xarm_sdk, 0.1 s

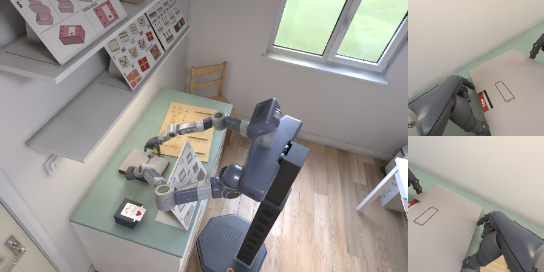R 703 36 45, -4 23 -97, 98 20 1, 58, tips 14 -3 125, 15 96 125, 6 44 75, -10 40 66, -22 39 60. L 661 240 45, 5 -23 -97, -98 -21 -1, 58, tips 13 3 124, 14 -97 125, 6 -43 74, -10 -40 66, -21 -39 59. Base. Camera -104 936 1422, 31 -64 -70, -85 -52 9
right.set_servo_cartesian([703.1, 35.7, 45.0, 179.7, -13.4, 101.6])
right.set_gripper_position(513)
right.move_thumb(13.6, -3.1, 124.6)
right.move_index(14.8, 96.1, 125.2)
right.move_middle(6.1, 43.6, 74.8)
right.move_ring(-9.5, 40.2, 66.1)
right.move_little(-21.6, 39.0, 60.1)
left.set_servo_cartesian([661.4, 239.8, 45.3, -179.6, -13.5, -78.2])
left.set_gripper_position(514)
left.move_thumb(13.1, 3.1, 124.0)
left.move_index(14.1, -96.5, 125.4)
left.move_middle(6.3, -43.5, 74.0)
left.move_ring(-9.8, -40.2, 66.4)
left.move_little(-21.0, -39.4, 59.4)
base.move(0.0, 0.0, 0.0)

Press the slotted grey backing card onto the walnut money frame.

right.set_servo_cartesian([702.6, 37.6, 54.0, 179.7, -19.5, 101.8])
right.set_gripper_position(507)
right.move_thumb(17.5, -2.9, 124.9)
right.move_index(16.1, 96.2, 125.3)
right.move_middle(6.1, 43.2, 74.6)
right.move_ring(-9.5, 40.1, 66.1)
right.move_little(-21.3, 38.3, 59.6)
left.set_servo_cartesian([661.2, 238.4, 53.6, -179.5, -19.5, -78.5])
left.set_gripper_position(507)
left.move_thumb(17.2, 2.2, 125.0)
left.move_index(16.1, -96.5, 125.4)
left.move_middle(6.4, -43.7, 73.8)
left.move_ring(-9.9, -40.6, 65.8)
left.move_little(-21.2, -39.5, 58.8)
